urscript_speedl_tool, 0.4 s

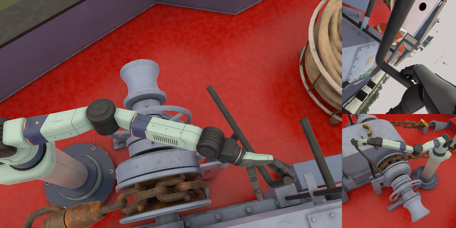R 310 823 83, 45 13 -88, 88 10 47, 95, tips 15 -7 124, 21 104 125, 4 102 125, -13 102 122, -28 100 105. Camera 1865, 0 93 37, 100 0 0

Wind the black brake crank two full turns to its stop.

speedl(in_tool([0.041, -0.191, -0.021, 0.18, 0.17, -0.06]), a=5)
rq_move(32)
set_thumb([0.000, 0.014, -0.005])
set_index([0.000, 0.007, -0.002])
set_middle([0.002, 0.001, -0.001])
set_ring([0.000, 0.004, -0.001])
set_little([-0.001, 0.001, 0.000])
